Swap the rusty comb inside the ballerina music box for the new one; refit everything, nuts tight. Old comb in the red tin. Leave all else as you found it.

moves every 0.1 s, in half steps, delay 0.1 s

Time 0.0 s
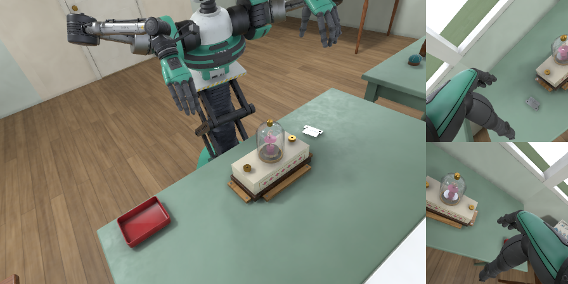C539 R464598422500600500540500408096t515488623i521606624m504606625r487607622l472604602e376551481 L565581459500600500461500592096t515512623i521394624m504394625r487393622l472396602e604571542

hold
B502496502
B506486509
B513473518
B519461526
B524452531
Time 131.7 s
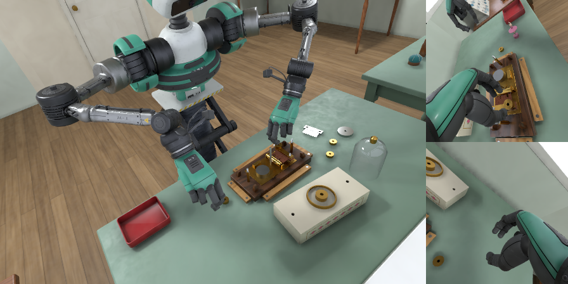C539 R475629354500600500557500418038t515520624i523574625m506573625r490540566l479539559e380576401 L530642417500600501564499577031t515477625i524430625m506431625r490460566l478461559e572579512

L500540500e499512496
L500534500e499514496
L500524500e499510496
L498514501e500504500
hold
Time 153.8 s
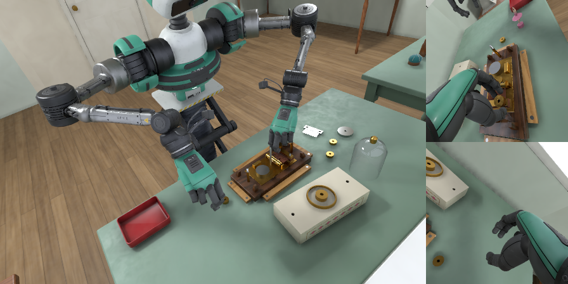C539 R475629354500600500557500418038t515520624i523574625m506573625r490540566l479539559e380576401 L530651417501600501559499581027t515474624i524432626m507432625r490460564l478461559e573584512

L497500502501600502500e477530436
L497498500500604503500
L497498500498606501500
L498500501500606500500e448506409
L498500501502606499500
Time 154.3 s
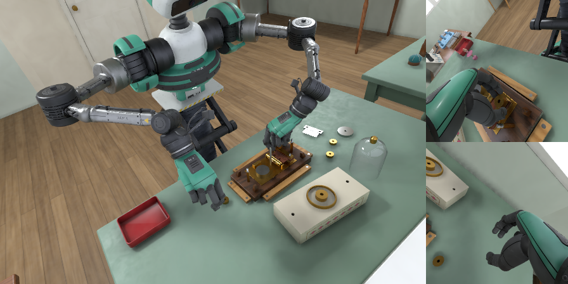C539 R475629354500600500557500418038t515520624i523574625m506573625r490540566l479539559e380576401 L529650417500600500600500506027t515474624i524432626m507432625r490460566l478461559e566591496

L500500500500606497500
L498498501500584497500e447492439
L501498502502544499500
Lt500499500
hold
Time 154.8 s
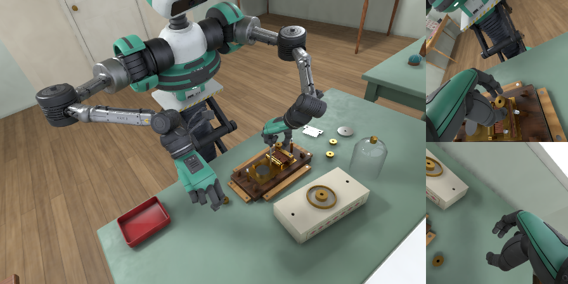C539 R475629354500600500557500418038t515520624i523574625m506573625r490540566l479539559e380576401 L529650417500600500577500436027t515475625i524432626m507432625r490460566l478461559e553590479

hold
hold
L500500500499498498500t500496500i499504500m500503500
L500500500499496498500t500494500i499506500m500505500
L500500500500494500500t500499500i500506500m500505500
Li500506500m500506500
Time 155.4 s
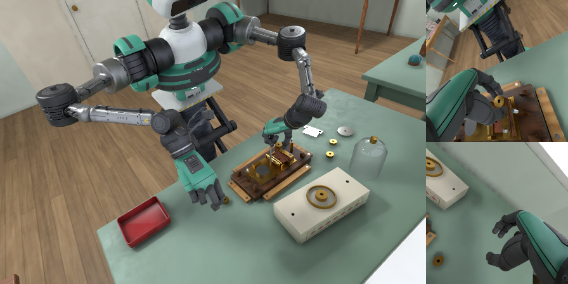C539 R475629354500600500557500418038t515520624i523574625m506573625r490540566l479539559e380576401 L530650417501600500577500436022t515473625i523436626m507435625r490460566l478461559e553590479

L498500501500496500500i500506500m500505500
L498498501500488500500t500498499i500502499m500501499
L500500500499450498500t501490498i499504498m499502498l501500499
L502500499499412498500t502483496i499506498m499505498r500500497l501500497e555500567
L503498500498390501500t502480494i498508497m499507497
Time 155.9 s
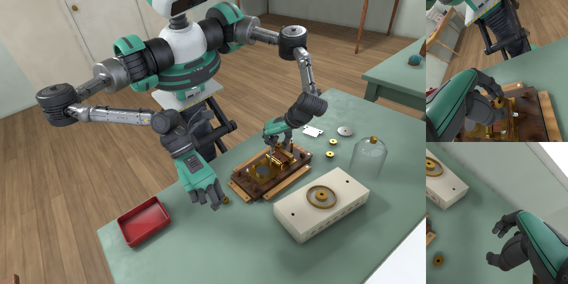C539 R475629354500600500557500418038t515520624i523574625m506573625r490540566l479539559e380576401 L529650417501600500582500443019t515474625i524440626m507439625r490460566l478461559e556591482

L503498500498386501500t503482495i498509497m500508497r500500497l501500497e560492592
L500500500498386501500i498510496m500509496r500500497l501499497
L500498500498388501500
L503498500498398501500i498510497r500500497l500500498e529468572
L503500500500408500500t504482495r500499497l500500498e517450549
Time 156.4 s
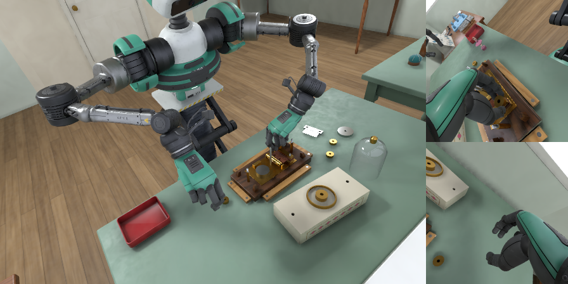C539 R475629354500600500557500418038t515520624i523574625m506573625r490540566l479539559e380576401 L529651417501600501589499546016t513471624i524440625m506439625r490460561l479460555e570589505

L501500502499416498500
L501500502499420498500
L501500502500424500500r500499498l500499499e503478515
L500500503500424500500e503516508
L501500502500416500500e501552502
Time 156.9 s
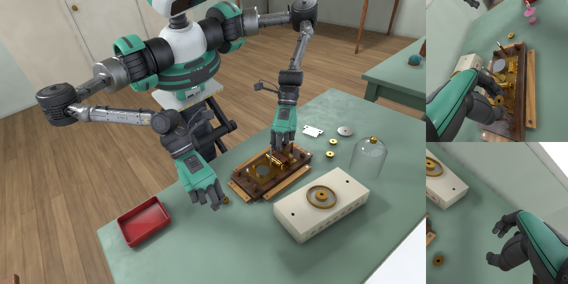C539 R475629354500600500557500418038t515520624i523574625m506573625r490540566l479539559e380576401 L530651417500600501533499594016t514470624i524440626m506439625r490459558l479460552e572578513

L501500502499404498500r499499499l500499499e496556483
L504500502499394498500
L501500502500388497500
L501500502502384499500e466518414
L501500502502390499500e458506410
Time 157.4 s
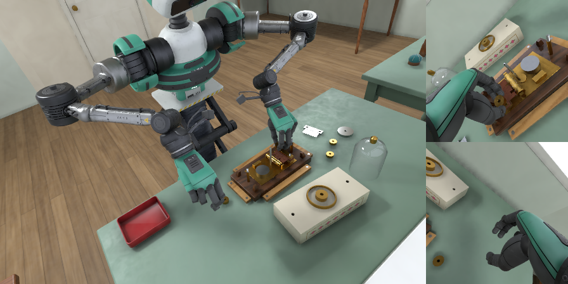C539 R475629354500600500557500418038t515520624i523574625m506573625r490540566l479539559e380576401 L530650417499600500450499587016t514470624i524440626m506439625r490458556l478458551e570589506

L501500502500426497500
L501498502502468496500
hold
L501500502
Lt503486496i498509497m500507497r500499500
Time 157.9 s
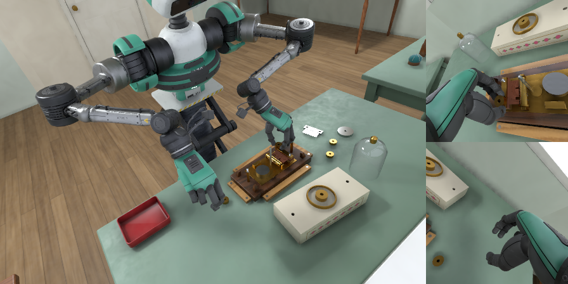C539 R475629354500600500557500418038t515520624i523574625m506573625r490540566l479539559e380576401 L530650417500600500413500549016t514471624i524440626m506439625r490458556l478458551e564590494

L501500502500502500500t501495499i499503499m500503499
L500500500500504500500t500501500i500499500m500499500r500501500
L498500501500506500500t500501500r500501500
L498500501500512500500t500501500i500498500m500498500
L500500500500530500500t500502500i500498500m500498500e515490524
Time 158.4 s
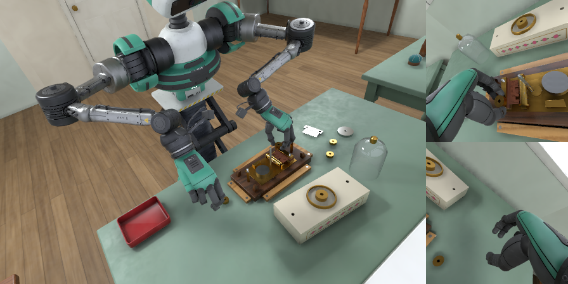C539 R475629354500600500557500418038t515520624i523574625m506573625r490540566l479539559e380576401 L530650417500600500414500551019t514473625i524438626m506438625r490458556l478458551e565590494

L500500500500554500500t500504500i500495500m500495500r500500501l500500501
L500498500500578500500t500503500i499494500r500500503l500500503
L500498500501596502500t501501500r500501504l500501503e532484573
L500498500500604500500t501498500i500499500r500501507l501502505
L500498500498604501500
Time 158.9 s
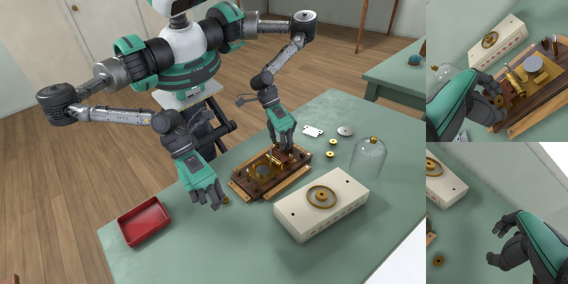C539 R475629354500600500557500418038t515520624i523574625m506573625r490540566l479539559e380576401 L530651417500600501461499592029t515476625i524432626m507432625r490459560l478459554e570587506

L500498500500598503500i500501499r500500504l500500503e511476539
L500498500500588503500r500500502l500500502
L499496498498582501500r500500502
L499498498498580501500
L500498497498578501500l501500501e496510481
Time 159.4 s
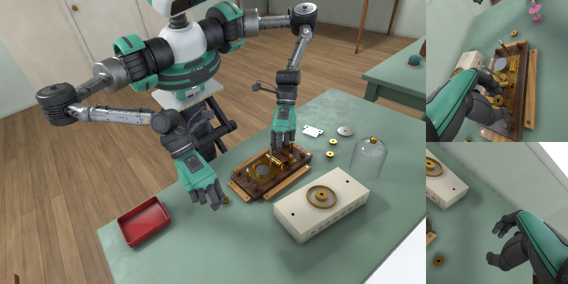C539 R475629354500600500557500418038t515520624i523574625m506573625r490540566l479539559e380576401 L530651417501600501541499591026t515474625i524433625m507432625r490460566l478460558e573583514

L499498498498584501500
L497498500500594500500
L498498501501600502500e475528437
L498500501501604502500l500501500
L497498500498606501500
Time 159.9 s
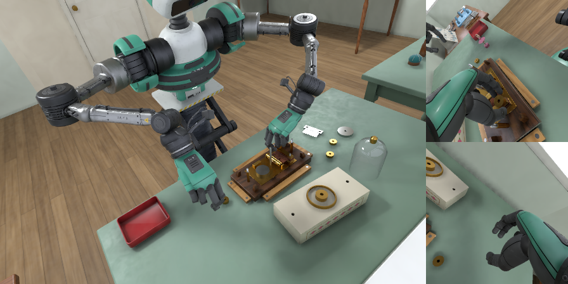C539 R475629354500600500557500418038t515520624i523574625m506573625r490540566l479539559e380576401 L530650417500600501594499534026t515474625i524433625m507432625r490460566l479460559e570589504

L498500501500606500500e449506411
L498500501500606500500
L498500501500606497500
L498500501500584497500e446492438
L500498500500544497500
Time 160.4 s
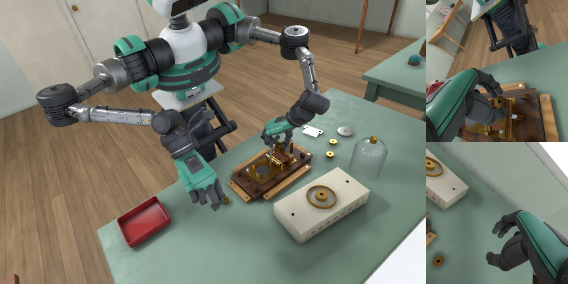C539 R475629354500600500557500418038t515520624i523574625m506573625r490540566l479539559e380576401 L529650417499600500583500444027t515474625i524433625m507432625r490460566l479461559e557591483

hold
L501500502
Lt499499499
L501500502500498500500i500504500m500505500
L501500502500496500500t500499500
